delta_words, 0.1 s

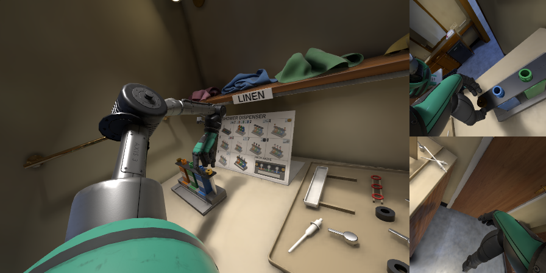R 371 345 -166, 0 100 0, 91 0 41, 96, tips 15 -12 123, 21 106 124, 4 106 125, -13 107 122, -28 104 102. L -68 280 545, 1 100 -2, 78 0 63, 37, tips 14 -21 124, 24 -72 125, 6 -73 126, -10 -40 66, -21 -39 59. Base. Head 67 9. Camera 438, -8 27 96, 96 27 0

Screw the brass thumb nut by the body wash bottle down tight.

R right 0 L down 3 open 1t500500500i500500500m500500500r500500500l501500499 B500500500 E500500
